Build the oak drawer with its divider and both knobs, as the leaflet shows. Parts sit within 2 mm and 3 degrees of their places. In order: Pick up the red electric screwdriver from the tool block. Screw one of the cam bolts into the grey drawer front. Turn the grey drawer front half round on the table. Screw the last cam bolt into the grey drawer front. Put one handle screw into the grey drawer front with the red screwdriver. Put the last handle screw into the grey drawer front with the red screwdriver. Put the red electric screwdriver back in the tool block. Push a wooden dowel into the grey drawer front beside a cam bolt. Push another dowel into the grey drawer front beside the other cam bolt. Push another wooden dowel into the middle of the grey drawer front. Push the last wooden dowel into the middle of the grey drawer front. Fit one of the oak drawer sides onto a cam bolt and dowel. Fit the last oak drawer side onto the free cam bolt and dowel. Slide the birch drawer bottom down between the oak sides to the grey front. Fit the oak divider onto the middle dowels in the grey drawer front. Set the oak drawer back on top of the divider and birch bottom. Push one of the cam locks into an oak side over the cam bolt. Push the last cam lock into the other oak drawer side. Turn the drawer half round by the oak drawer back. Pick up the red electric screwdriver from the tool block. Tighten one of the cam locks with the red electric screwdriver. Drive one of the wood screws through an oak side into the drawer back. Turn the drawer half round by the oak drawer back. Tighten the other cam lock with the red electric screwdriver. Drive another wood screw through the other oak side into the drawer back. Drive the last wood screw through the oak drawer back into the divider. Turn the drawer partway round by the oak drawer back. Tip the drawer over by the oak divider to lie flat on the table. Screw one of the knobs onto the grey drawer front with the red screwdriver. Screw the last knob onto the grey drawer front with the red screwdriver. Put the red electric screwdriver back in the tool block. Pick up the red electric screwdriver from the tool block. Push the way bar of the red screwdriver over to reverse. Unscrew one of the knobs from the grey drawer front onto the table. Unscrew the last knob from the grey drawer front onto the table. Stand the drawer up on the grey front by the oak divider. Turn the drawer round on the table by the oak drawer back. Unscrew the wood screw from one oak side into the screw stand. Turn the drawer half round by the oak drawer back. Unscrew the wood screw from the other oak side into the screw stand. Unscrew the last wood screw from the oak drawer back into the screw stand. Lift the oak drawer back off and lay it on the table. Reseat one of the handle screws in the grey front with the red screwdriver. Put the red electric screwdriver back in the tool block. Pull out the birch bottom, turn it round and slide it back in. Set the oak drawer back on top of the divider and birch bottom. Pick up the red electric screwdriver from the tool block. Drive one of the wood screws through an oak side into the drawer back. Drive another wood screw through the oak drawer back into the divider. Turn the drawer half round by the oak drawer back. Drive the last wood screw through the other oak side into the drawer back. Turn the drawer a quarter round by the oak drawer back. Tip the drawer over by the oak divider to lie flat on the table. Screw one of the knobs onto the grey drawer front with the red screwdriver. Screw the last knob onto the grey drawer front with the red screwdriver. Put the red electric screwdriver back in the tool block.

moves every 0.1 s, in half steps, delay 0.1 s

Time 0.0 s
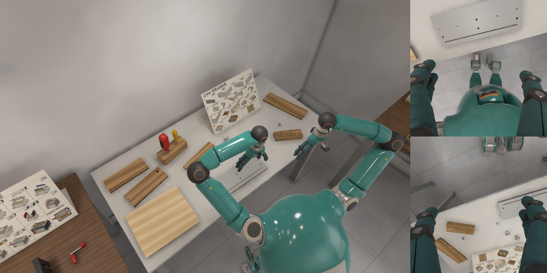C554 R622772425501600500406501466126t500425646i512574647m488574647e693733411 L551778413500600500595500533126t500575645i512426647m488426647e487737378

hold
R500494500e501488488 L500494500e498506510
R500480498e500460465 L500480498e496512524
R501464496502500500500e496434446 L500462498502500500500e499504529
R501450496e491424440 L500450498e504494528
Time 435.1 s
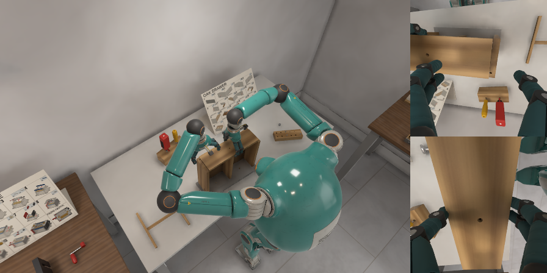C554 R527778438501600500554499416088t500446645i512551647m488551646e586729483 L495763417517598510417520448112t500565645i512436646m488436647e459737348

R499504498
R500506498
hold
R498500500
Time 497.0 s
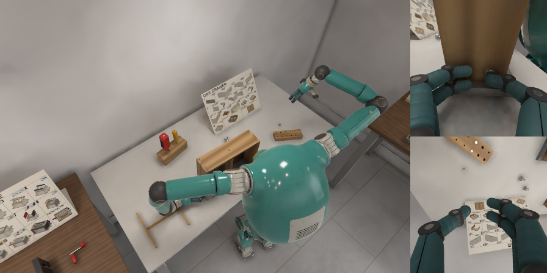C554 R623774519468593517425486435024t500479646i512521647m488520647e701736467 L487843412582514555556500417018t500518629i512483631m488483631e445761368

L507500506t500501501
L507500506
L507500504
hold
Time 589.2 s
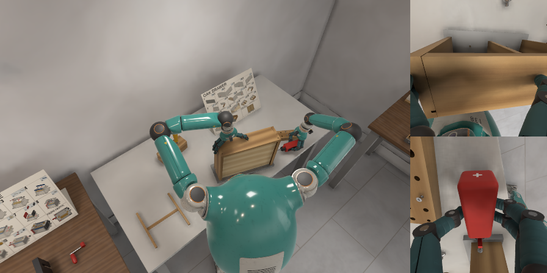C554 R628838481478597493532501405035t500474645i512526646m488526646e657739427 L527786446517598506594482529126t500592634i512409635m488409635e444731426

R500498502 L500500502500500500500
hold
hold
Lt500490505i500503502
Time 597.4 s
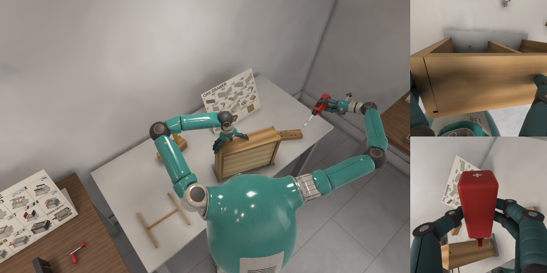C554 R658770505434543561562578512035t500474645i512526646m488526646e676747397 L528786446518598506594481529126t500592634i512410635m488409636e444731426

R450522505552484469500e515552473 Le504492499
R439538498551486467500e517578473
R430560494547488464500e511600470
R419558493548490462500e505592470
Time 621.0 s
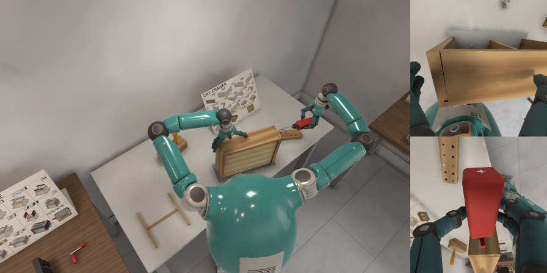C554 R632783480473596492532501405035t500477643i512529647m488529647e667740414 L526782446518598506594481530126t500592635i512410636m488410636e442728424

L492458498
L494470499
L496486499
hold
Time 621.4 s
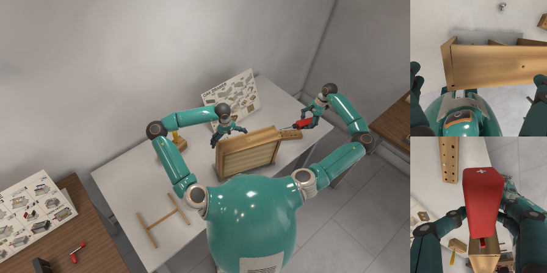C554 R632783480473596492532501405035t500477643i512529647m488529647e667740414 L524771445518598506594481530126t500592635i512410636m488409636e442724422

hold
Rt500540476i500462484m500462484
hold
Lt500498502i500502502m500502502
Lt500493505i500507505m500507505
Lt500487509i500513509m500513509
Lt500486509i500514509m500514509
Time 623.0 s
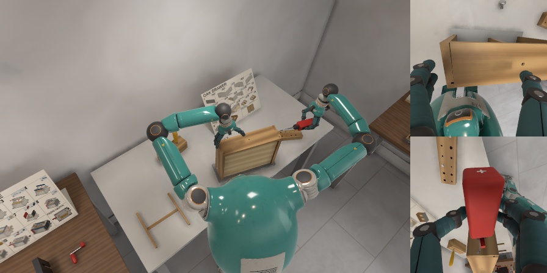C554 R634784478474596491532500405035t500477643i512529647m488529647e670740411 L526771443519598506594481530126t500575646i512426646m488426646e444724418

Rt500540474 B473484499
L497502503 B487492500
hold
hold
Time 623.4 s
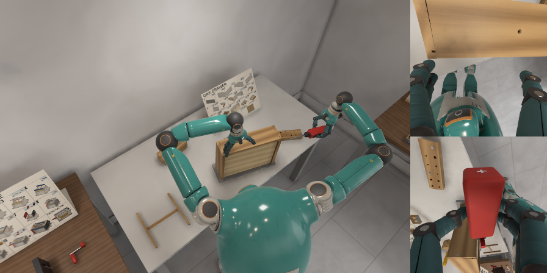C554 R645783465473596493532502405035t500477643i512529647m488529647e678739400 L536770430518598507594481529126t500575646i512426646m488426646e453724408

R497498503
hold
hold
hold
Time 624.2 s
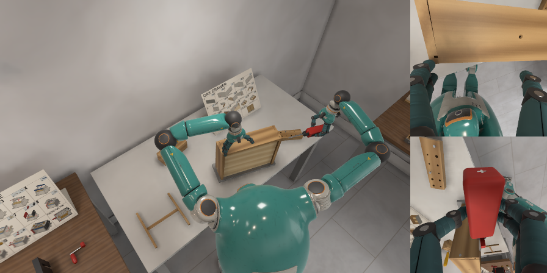C554 R643783467473596492532501405035t500477643i512529647m488529647e678740401 L535771432518598506594481529126t500575646i512426646m488426646e452724409

L504500507501516502500t500490500i500509501m500509501
L511500515501530504500t500487504i500510503m500510503
L516496520503544505500t500499500i500502500m500502500
L519496523503552507500t500500499i500503499m500503499
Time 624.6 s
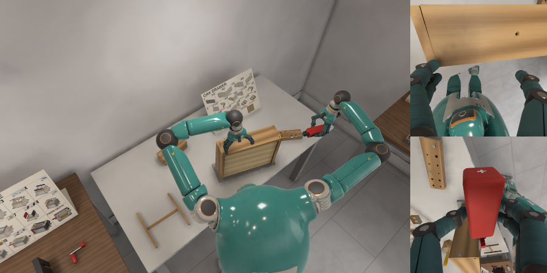C554 R643783467473596492532501405035t500477643i512529647m488529647e678740401 L536770434517598505597482517116t500567647i512433647m488433647e455725411

L519496523504556507500i500501499
L519496523504556507500t500498499i500502499m500502499
L519496523504556507500t500494501i500505501m500505501
L521496523503556507500t500475502i500520502m500520502
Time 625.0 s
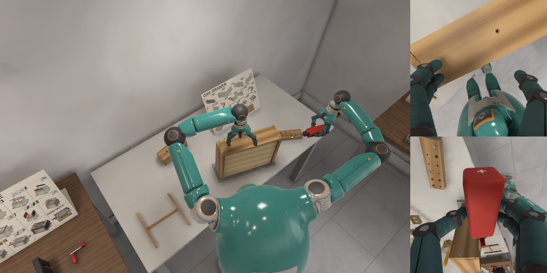C554 R643783467473596492532501405035t500477643i512529647m488529647e678740401 L540770438513599501597487477112t500566646i512436647m488437647e462727416

L521496523503556507500t500494501i500504501m500505501
L519496525504556507500t500506498i500495499m500495499
L519494525505556505500i500489498
L519494523503556505500e541496510
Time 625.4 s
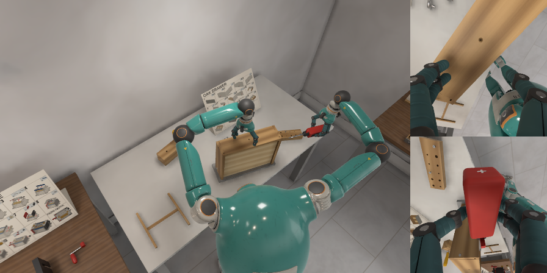C554 R643783467473596492532501405035t500477643i512529647m488529647e678740401 L545769444508600498579493440095t500556647i512444648m488445648e471729420

L519496523503556507500m500497499
L520496521504554507500
L518498519504550507500m500499500e534490502
L513498515503536505500e523484497
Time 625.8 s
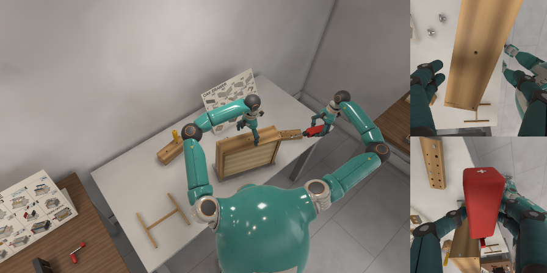C554 R643783467473596492532501405035t500477643i512529647m488529647e678740401 L548768448503600498553497415109t500564645i512437647m488438647e480729422

L506498508501522502500e513486497
L503500503e505492497
hold
hold
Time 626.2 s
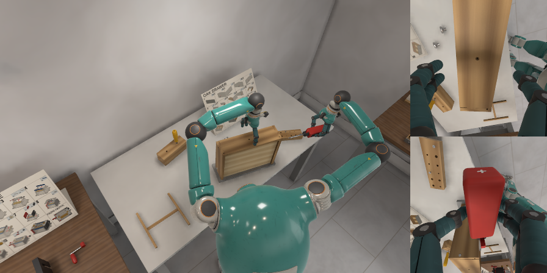C554 R643783467473596492532501405035t500477643i512529647m488529647e678740401 L551768451500600500531500405110t500564645i512437647m488437647e484726421

hold
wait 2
L498498500
hold
Rt500540474i500462485m500462485
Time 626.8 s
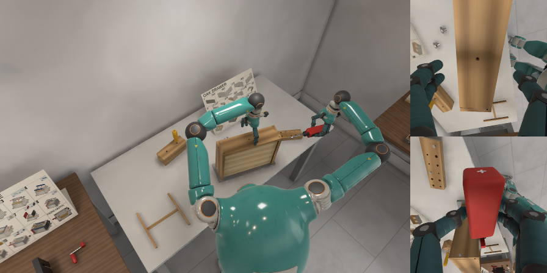C554 R643783467473596492532501405035t500477643i512529647m488529647e678739401 L551768451500600500532500405110t500564645i512437647m488437647e484726421

hold
hold
L502510500t500496501i500502501m500502501
L504522501500502500500t500489501i500507501m500507501
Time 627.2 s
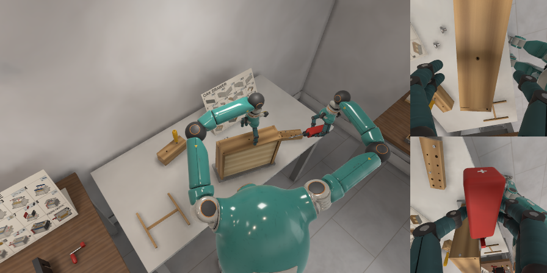C554 R643783467473596492532501405035t500478642i512530647m488529647e678739401 L551768451500600500532500405110t500564645i512437647m488437647e484726421

L506538501t500496501i500503501m500503501
L508548502t500490501i500508501m500508501
L506550499t500505499i500498499m500498499
L504542499i500497499
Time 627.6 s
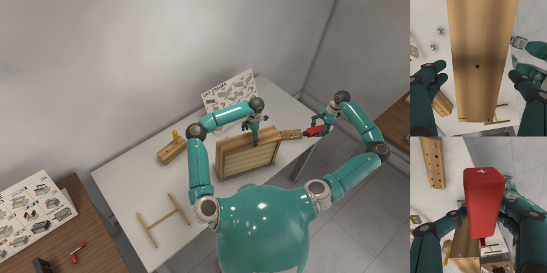C554 R643783467473596492532501405035t500478642i512530647m488529647e678739401 L552776451500600500531500405095t500555647i512443648m488443648e484730422

L502528500500502498500
L500516500
hold
L500502500
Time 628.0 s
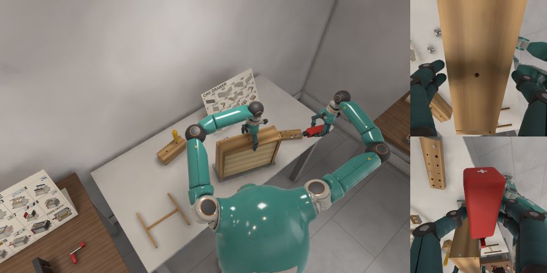C554 R643783467473596492532501405035t500478642i512530647m488529647e678739401 L552781451500600500530500405105t500562645i512440647m488440647e483733423

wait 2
Rt500541473 Lt500489500i500508500m500508500
Lt500485500i500511500m500512500
Li500511500m500512500
Lt500502500i500499500m500501500
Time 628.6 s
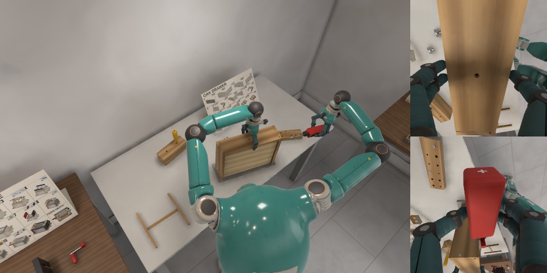C554 R643783467473596492532501405035t500478642i512530647m488529647e678739401 L552782451500600500530500405096t500557645i512443647m488443647e483733423

Lt500485501i500513501m500514501
Lt500465497i500529499m500529499
Lt500450489i500541495m500541495
hold
Lt500448486i500542493m500543493
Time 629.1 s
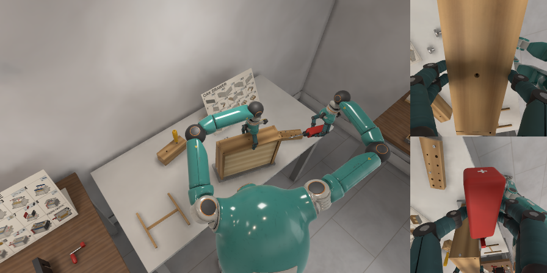C554 R643783467473596492532501405035t500478642i512530647m488529647e678739401 L552782451500600500530500405088t500553646i512447647m488448647e483733423

Lt500449486
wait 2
L493500496
L481500493
L464500487
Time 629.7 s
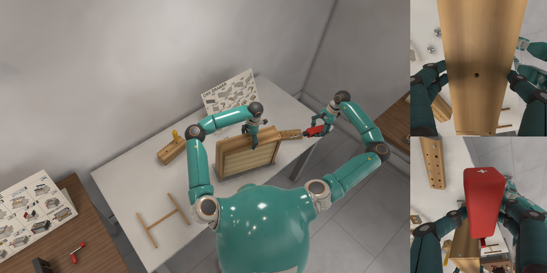C554 R643783467473596492532501405035t500478642i512530647m488529647e678739401 L552782451501600500530500405087t500552645i512447647m488447647e483733423

L449500482
L441500480
L437500481
L437500481
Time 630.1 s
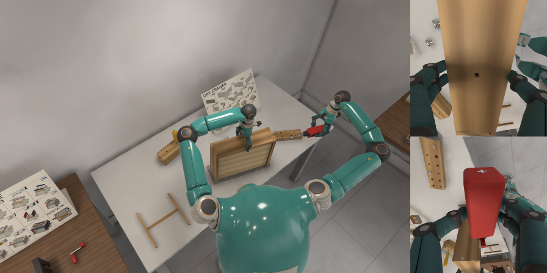C554 R643783467473596492532501405035t500478642i512530647m488529647e678739401 L543782448501600500530500405087t500552645i512447647m488447647e474733422

L439500480
L439500480500498502500
L443500480500494502500
L455500483500482502500e463494481
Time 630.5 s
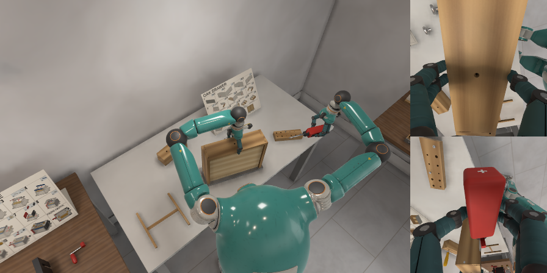C554 R643783467473596492532501405035t500478642i512530647m488529647e678739401 L531782444501600501531501405087t500552645i512447647m488447647e462734418

L470500487498470501500e475488484
L488500491498458501500
L497500495500448500500
L503500497500442500500
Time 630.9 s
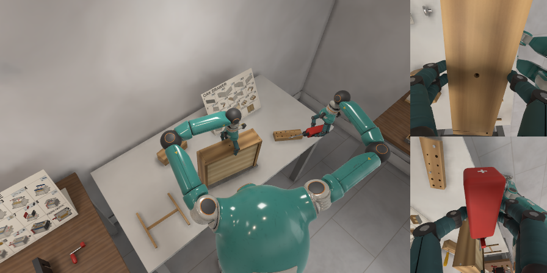C554 R643783467473596492532501405035t500478642i512530647m488529647e678739401 L526782442500600500547500412087t500552645i512448647m488447647e457732415

L505500497500440500500
L505500497500438500500
L504500499500438500500
L502498499500438500500
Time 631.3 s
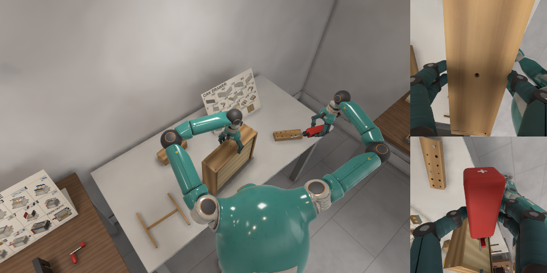C554 R643783467473596492532501405035t500478642i512530647m488529647e678739401 L527782441500600501579501439087t500552645i512448647m488447647e457731415

L502498499500438500500e503486497
L502500499500438500500
L502498499500438500500
L502498499500436500500
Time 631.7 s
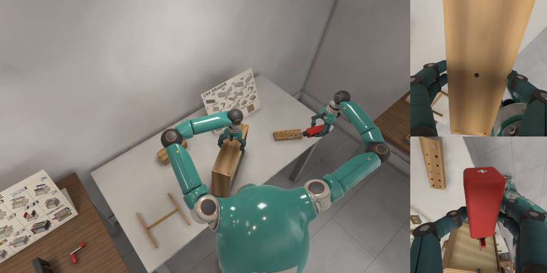C554 R643784467473596492532501405035t500478642i512530647m488529647e678740401 L528782441500600501595501470088t500552645i512448647m488447647e458729414

L502500500500438500500e503484495
L502498500500438500500
L500498498500438500500
L500500498500438500500
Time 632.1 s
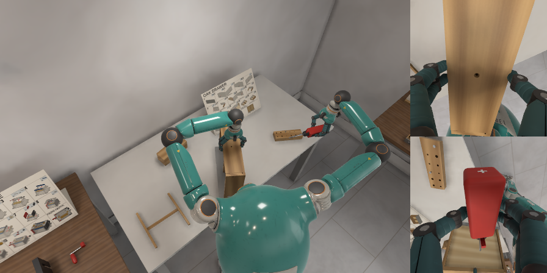C554 R643783467473596492532501405035t500478642i512530647m488529647e678739401 L528782441500600500599500510087t500552645i512448647m488447647e459726413

L499498498500440500500
L499498498500438500500
L499500498500438500500
L500498498500438500500e502482492
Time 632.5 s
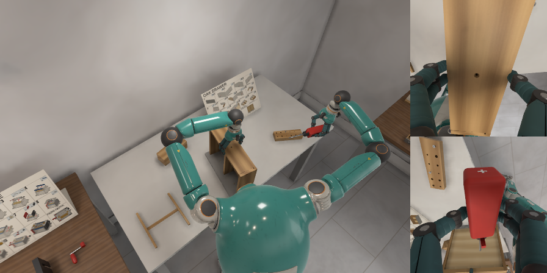C554 R643783467473596492532501405035t500478642i512530647m488529647e678739401 L528782440499600500587501548088t500552645i512448647m488447647e459724413

L499498498500438500500
L499498498502440500500
L499500498500440500500
L497498497500440500500
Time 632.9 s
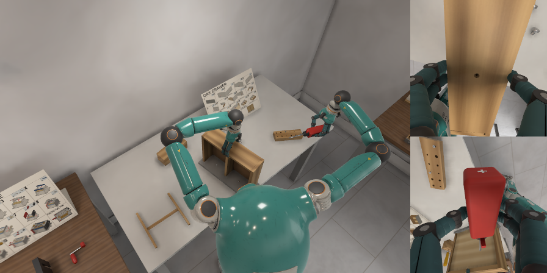C554 R643783467473596492532501405035t500478642i512530647m488529647e678739401 L528782440499600500558500581087t500552645i512448647m488447647e459721411

L497498495500440500500
L497500495500438500500
L499498496500436500500
L497498495502438500500e498482489
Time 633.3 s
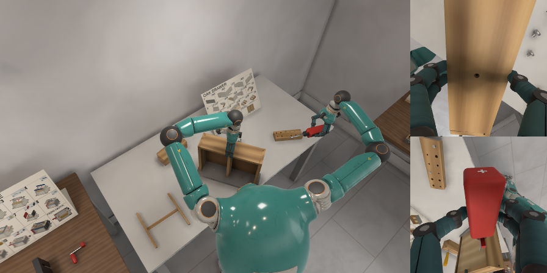C554 R643783467473596492532501405035t500478642i512530647m488529647e678739401 L528782439500600500527501596088t500552645i512448647m488447647e459719410

L497498493502440500500
L497498493500440500500
L497498495500442500500
L499500496500456500500
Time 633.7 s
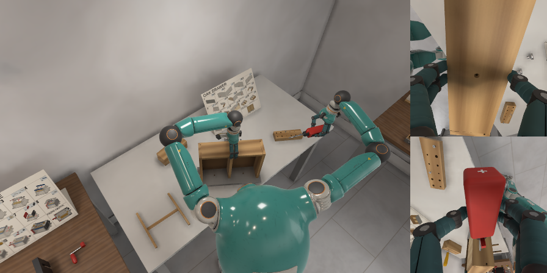C554 R643783467473596492532501405035t500478642i512530647m488529647e678740401 L527782438500600500487500599087t500552645i512448647m488447647e459717409

L499498496502470500500
hold
L500498500500494500500
hold
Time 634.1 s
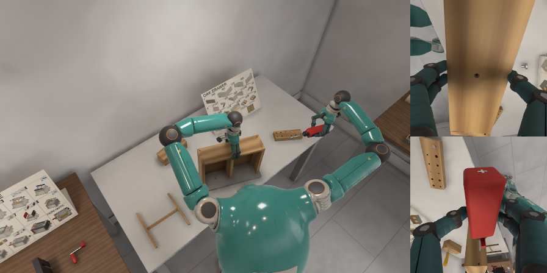C554 R643783467473596492532501405035t500478642i512530647m488529647e678740401 L527782437500600500468500595087t500552645i512448647m488447647e459715408

hold
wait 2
Lt500473498i500521499m500523499
Lt500499500i500500501m500500501
Lt500502500i500499500m500499500
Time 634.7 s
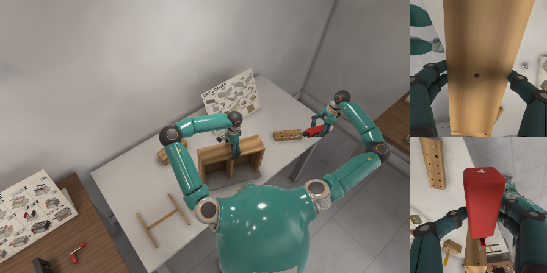C554 R643783467473596492532501405035t500478642i512530647m488529647e678740401 L527782437500600499467501594088t500553645i512448647m488446647e459716408

Lt500503500i500498500m500498500
Lt500503500i500497500m500497500
Lt500509500i500493500m500493500
Lt500510500i500489500m500490500
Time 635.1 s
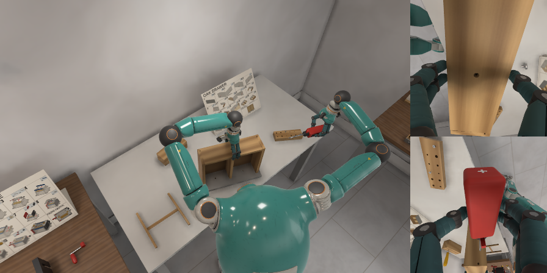C554 R643783467473596492532501405035t500478642i512530647m488529647e678740401 L527782437500600500467500594096t500557645i512444647m488443647e459715408

Rt500541472i500462486m500462486 Lt500507500i500494500m500494500
Lt500502500m500499500
Li500501499
Ri500460484m500460484
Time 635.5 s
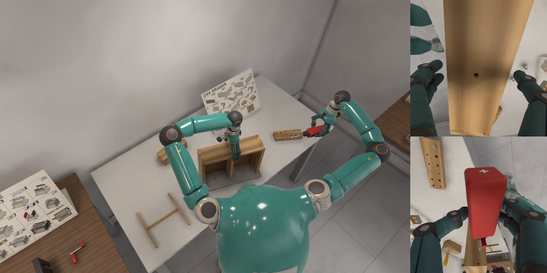C554 R643783467473596492532501405034t500479641i512531648m488531648e678740401 L527782437500600500466500594111t500565645i512437647m488436647e459715408

hold
hold
L500490500
L498478500
L498462500e501478486
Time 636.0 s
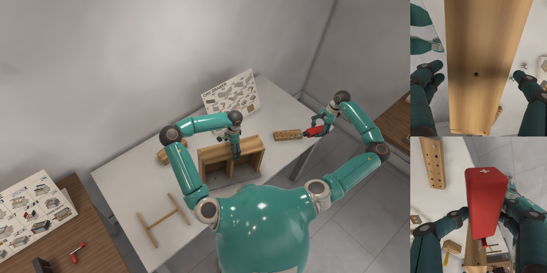C554 R643783467473596492532501405034t500479641i512531648m488531648e678740401 L527780437500600500467500594110t500564645i512437646m488437647e459715408

L500452498
L500456498
L500472500
L500484502
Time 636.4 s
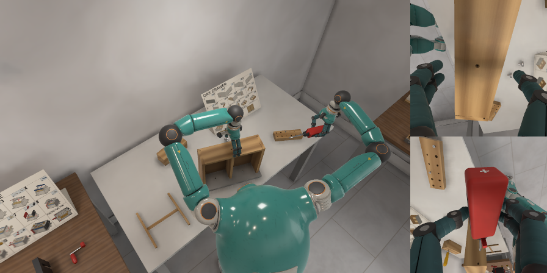C554 R643783467473596492532501405034t500479641i512531648m488531648e678739401 L527772437500600500466500594110t500564645i512437646m488437647e459711405

hold
L500500498
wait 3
Lt500502500i500497500m500498499
Lt500512496i500487497m500488496
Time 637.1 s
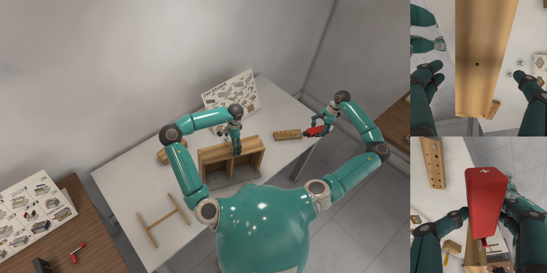C554 R643783467473596492532501405034t500479641i512531648m488531648e678739401 L527770437500600500467500594110t500564645i512437646m488437647e459710405

Lt500525490i500473491m500474491
Lt500532483i500467485m500467485
Lt500526484i500473485m500473485
Lm500484489
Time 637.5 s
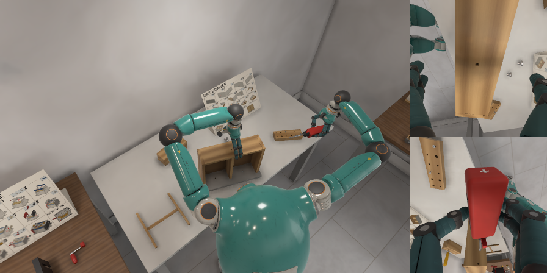C554 R643783467473596492532501405034t500479641i512531648m488531648e678739401 L527770437500600500467500594126t500592634i512408636m488408636e459710405

Lt500506494
hold
Lt500501499i500499499
R496506499 L498496500500504500500t500496504i500509505m500507504
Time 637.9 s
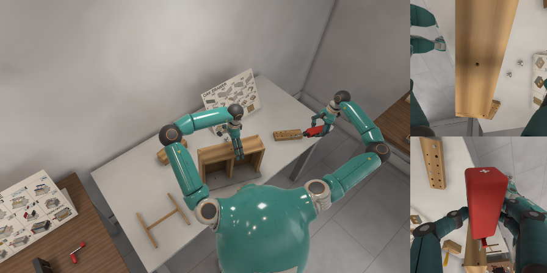C554 R643783467473596492532501405034t500479641i512531648m488531648e678739401 L527770437500600500467500594126t500601626i512398629m488398629e459710405

R491518496 L495492497502512499500i500511507m500511507
R479538491t500539474 L487482495502524499500t500495504i500505502m500506503
R468560488500500498500 L478470491502540499500t500495505i500504502m500505503
R459580484 L474464490503552497500t500495504
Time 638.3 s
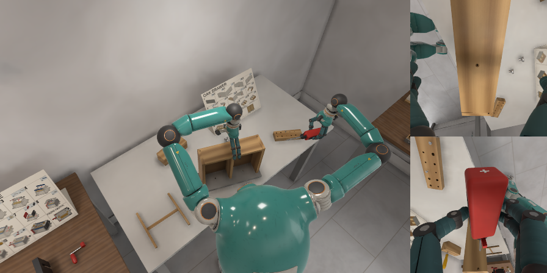C554 R641788466473596492532501405034t500479641i512531648m488531648e678740400 L526768437500600501476499597126t500598629i512407634m488406634e458710404

R453590483500500498500 L472466487505558497500t500496504
R453594483502500499500 L470472487504558499500t500495503i500506503m500506503
R453594483502500499500 L468478486504560499500t500499501i500501500m500501500
R453592483500500498500 L470488489505560497500
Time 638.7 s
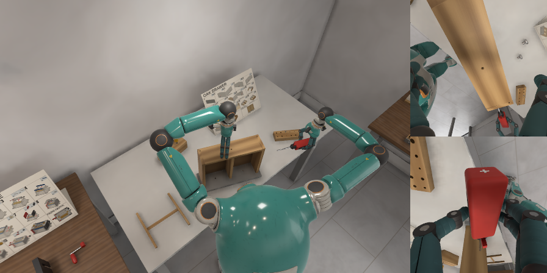C554 R631807463475597493532501405034t500479641i512531648m488531648e679745401 L520761434503600503516496599126t500592634i512410636m488409636e451712400

R451592482500500498500 L470496489505558497500m500498499
R453590483502500499500 L470506489502558499500e465518482
R457586484e488532524 L470516487502560499500i500499500e465518482
R466566488500500498500e486524523 L470526487505560497500
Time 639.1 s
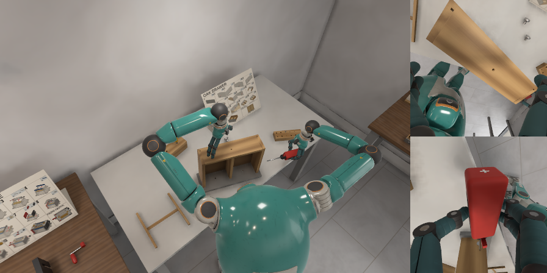C554 R620830459477597494532501405034t500479641i512531648m488531648e677752405 L512761431507600504561493579126t500592634i512410635m488409635e443715396

R475542492 L470532487505560497500
R485522492 L470540487504558499500
R497506497 L474542488504556499500
L479536491502544499500
